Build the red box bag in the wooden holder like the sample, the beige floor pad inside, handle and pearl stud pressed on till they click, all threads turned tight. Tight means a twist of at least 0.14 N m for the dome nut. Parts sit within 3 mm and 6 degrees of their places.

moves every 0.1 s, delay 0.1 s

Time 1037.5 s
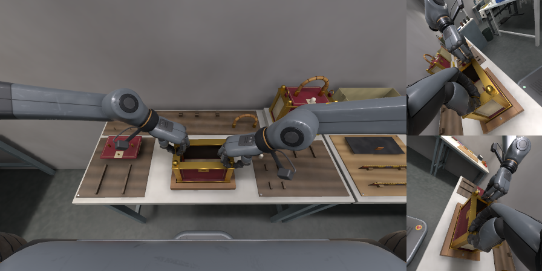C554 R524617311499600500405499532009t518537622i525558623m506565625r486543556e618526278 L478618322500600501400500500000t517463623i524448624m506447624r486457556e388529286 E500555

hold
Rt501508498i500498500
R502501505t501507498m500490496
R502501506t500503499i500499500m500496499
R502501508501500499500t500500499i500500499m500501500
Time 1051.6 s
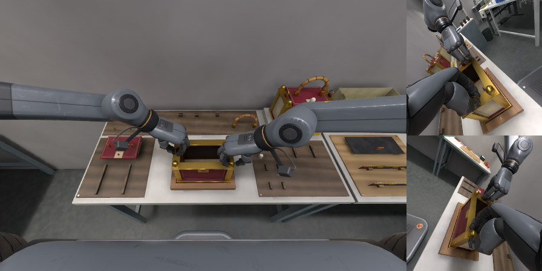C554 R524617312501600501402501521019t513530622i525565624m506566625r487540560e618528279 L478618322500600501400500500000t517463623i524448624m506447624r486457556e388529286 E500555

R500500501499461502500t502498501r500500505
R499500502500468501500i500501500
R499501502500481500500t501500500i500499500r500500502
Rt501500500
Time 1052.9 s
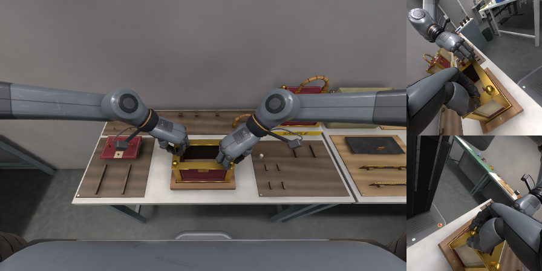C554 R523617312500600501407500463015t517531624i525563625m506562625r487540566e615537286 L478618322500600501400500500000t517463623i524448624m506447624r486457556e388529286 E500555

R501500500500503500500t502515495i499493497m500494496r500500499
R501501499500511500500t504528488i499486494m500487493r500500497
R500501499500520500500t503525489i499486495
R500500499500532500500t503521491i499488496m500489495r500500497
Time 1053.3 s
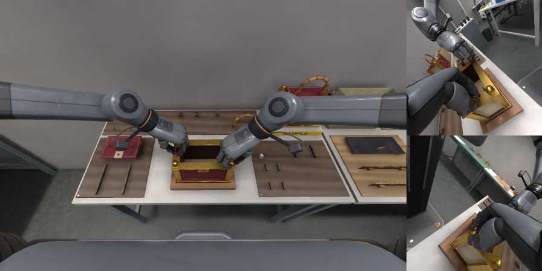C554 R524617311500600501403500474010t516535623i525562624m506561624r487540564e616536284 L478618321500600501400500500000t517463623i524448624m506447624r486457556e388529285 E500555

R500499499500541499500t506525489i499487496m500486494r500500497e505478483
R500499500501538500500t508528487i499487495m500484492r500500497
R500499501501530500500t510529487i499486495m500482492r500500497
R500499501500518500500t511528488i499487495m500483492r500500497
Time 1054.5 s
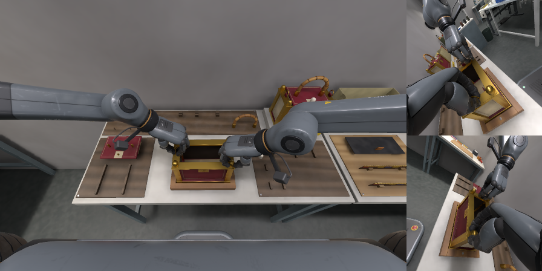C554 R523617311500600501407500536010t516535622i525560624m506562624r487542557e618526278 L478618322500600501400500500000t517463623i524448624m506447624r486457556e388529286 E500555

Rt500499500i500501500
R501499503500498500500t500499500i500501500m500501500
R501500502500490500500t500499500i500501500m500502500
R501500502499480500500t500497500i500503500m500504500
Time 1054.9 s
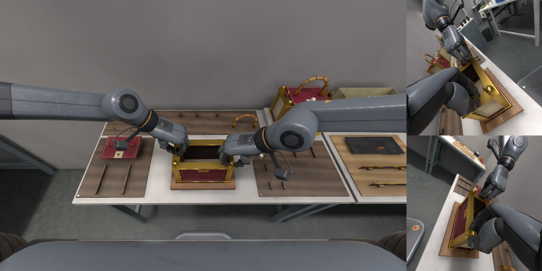C554 R523617312500600501405500532015t516532623i525564624m506564625r487541558e618526278 L478618322500600501400500500000t517463623i524448624m506447624r486457556e388529286 E500555

R501501502499468500500t500496499i500502499m500503500e501521507
R500501502500459501500t500498499
R500500501500461502500t500499500
R500500502500468501500
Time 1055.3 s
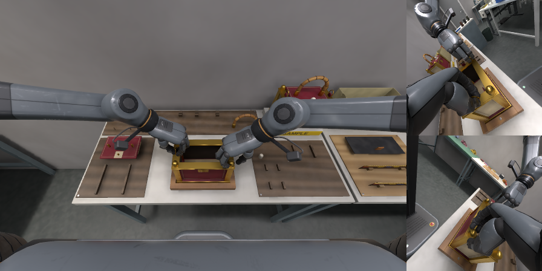C554 R524616312500600500401500484021t516529622i525566624m506567625r487541558e618534281 L478618322500600501400500500000t517463623i524448624m506447624r486457556e388529286 E500555

R500501501501481500500t500498501i500500501r500500502
Rr500500504
R500500501500499500500r500500505
Rt501499500i500501500r500500505
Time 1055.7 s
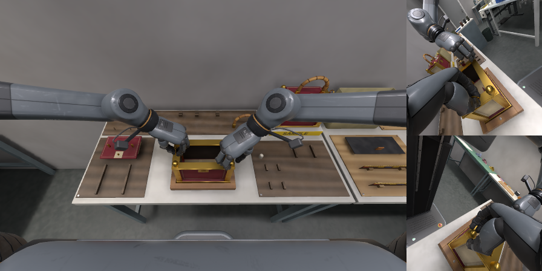C554 R524617312499600501408500462023t516527623i525566624m506567625r487541561e615537286 L478618321500600501400500500000t517463623i524448624m506447624r486457556e388529286 E500555

Rr500500504
Rt501502500i500498500m500498500r500500504
R499501500500501500500t501504500i500496500m500495500
R499501500500502499500m500495500
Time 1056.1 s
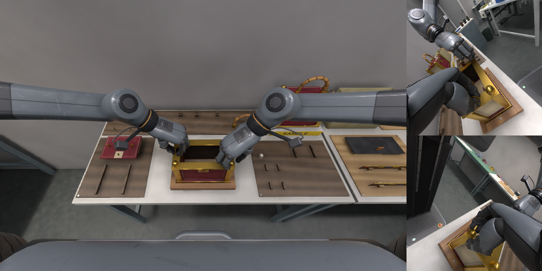C554 R524616312499600501408500462022t517528623i525566624m506566625r487541566e615537286 L478618321500600501400500500000t517463623i524448624m506447624r486457556e388529286 E500555

Rt500503500i500495500m500495500
R500501500500501500500t500503500i500501500m500495500
R500501500500502500500i500501500m500499500
R501501500500503500500t500504499i500496499m500497498
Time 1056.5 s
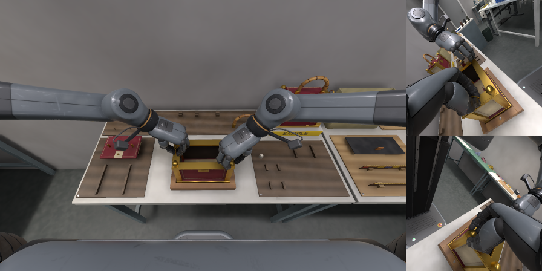C554 R523617312500600501407500464015t517531623i525564625m506561625r487541567e615537286 L478618322500600501400500500000t517463623i524448624m506447624r486457556e388529286 E500555

R501501499500510500500t502517494i499489497m500491495r500500497
R500501498500519500500t503523491i499486496m500487494
R500500498500530500500t504525490i499486495m500486494r500500497
R500500499500539500500t505528487i499485494m500483492r500500497
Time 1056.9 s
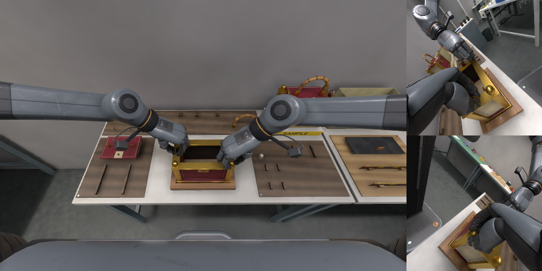C554 R524617311500600501401501484011t515534622i525560624m506561624r487541564e617535283 L478618321500600501400500500000t517463623i524448624m506447624r486457556e388529286 E500555

R500500499500539500500t508531486i499485494m500482491r500500497e501478488
R500499500500533500500t510530486r500500497
R500499502500520501500t512528488i499488496r500500497
R500500502500508501500t513525489i499489496m500482491
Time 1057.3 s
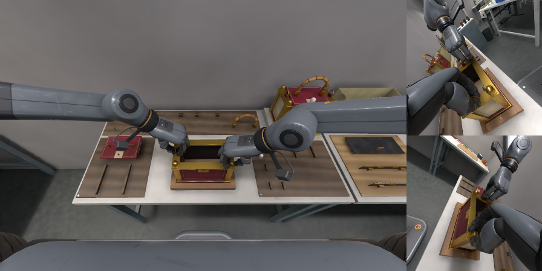C554 R523617311501600501406500533009t510535622i525558623m506562625r487541561e618528278 L478618322500600501400500500000t517463623i524448624m506447624r486457556e388529286 E500555

Rt513524490i499491496m500483492r500501497
R501500501t513522492i499491497m500484493
R501500502t508520492i499493497
Rt503516494i499494498m500486494r500501499
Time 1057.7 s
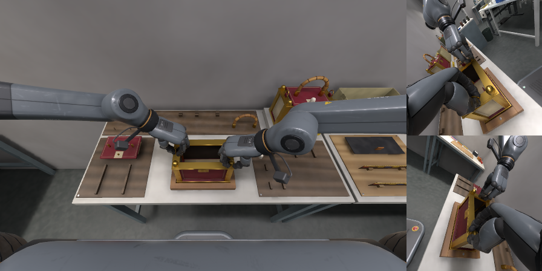C554 R523617310500600501407499536008t520536622i525558624m506563625r487542557e618527278 L478618322500600501400500500000t517463623i524448624m506447624r486457556e388529286 E500555

R502500504t499506498i500498499m500494498
R502499506500500499500t497498500i500501500m500500499r500500501
Rt497497500i500501500m500501500r500499501
R502500506501498500500t497497500i500501500m500501500
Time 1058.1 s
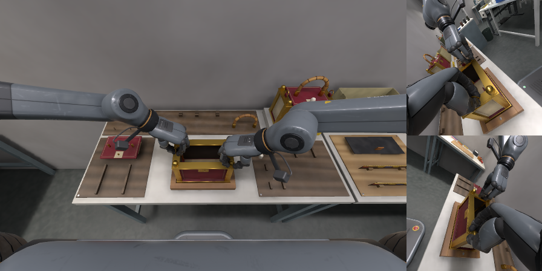C554 R523617311501600501407500536012t520534622i525561624m506564625r487542557e618527278 L478618322500600501400500500000t517463623i524448624m506447624r486457556e388529286 E500555

R502500505501490500500t498498500i500501500m500502500
R502501504500481500500t499496500i500503499m500504499
R501501503500470500500t499494501i500504500r500499504
R501501503500461500500i500504500m500502500r500499505
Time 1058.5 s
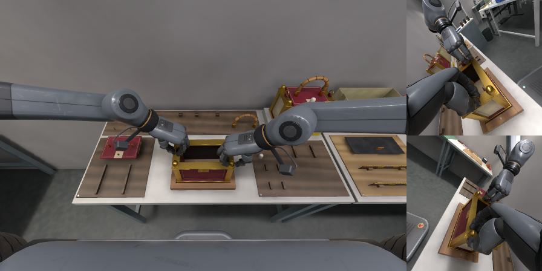C554 R524617312501600501401501517020t517530622i525565624m506567625r487541558e618529278 L478618322500600501400500500000t517463623i524448624m506447624r486457556e388529286 E500555

R500500502499461501500i500503500r500499506
R499500501499467501500i500502500m500499500r500500505
R499500501500479501500i500499500
R500500501500491500500r500500502
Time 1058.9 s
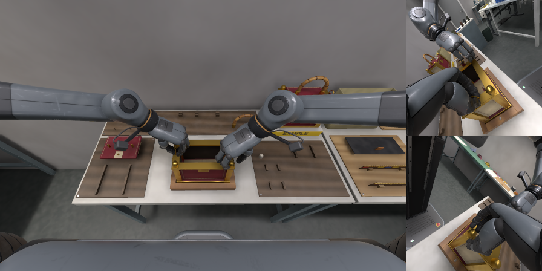C554 R524617312500600501406500465026t517526623i526569624m506568625r487540565e616535285 L478618321500600501400500500000t517463623i524448624m506447624r486457556e388529286 E500555

hold
hold
R499501500500501500500m500499500
R498502500500502500500t500504500i500496500m500495500
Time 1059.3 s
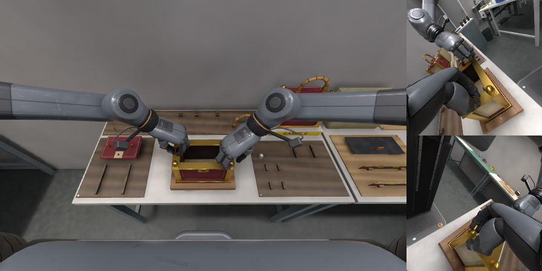C554 R524617312500600501408500462025t517526623i525567624m506567625r487540566e615536286 L478618322500600501400500500000t517463623i524448624m506447624r486457556e388529286 E500555

Rm500495500
R500501500500502500500t500504500i500496500m500495500
Rt500504500i500496500m500495500
R501500500500503500500i500496500m500499500
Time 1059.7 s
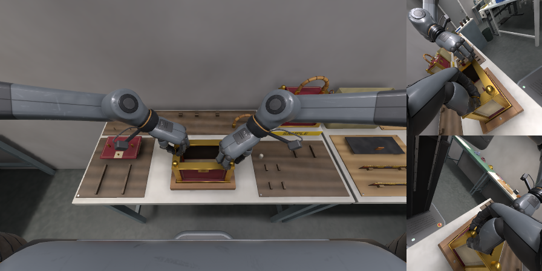C554 R523617312500600501407500464016t517530623i525564624m506562625r487540566e615536286 L478618321500600501400500500000t517463623i524448624m506447624r486457556e388529286 E500555

R501500499500511500500t500503500i500501500
R501500498500520500500t501506499i500497499m500495498
R500501499500531499500t503519493i499490496m500487494r500500498
R500501499500540499500t504530486i499483494m500481491r500500497e505478484
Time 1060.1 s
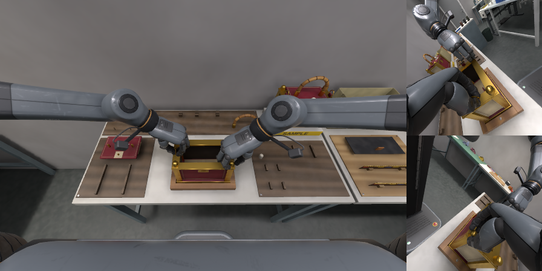C554 R524617311500600501401500485013t517533623i525562624m506562625r487540566e617535282 L478618321500600501400500500000t517463623i524448624m506447624r486457556e388529286 E500555

R500500500500538500500
R500499501500531501500i499488496m500478490r500500497
R501500503500519500500t508527489i499491497m500477489r500500497
R501500504500508500500t507523490i500495498m500479490r500500497
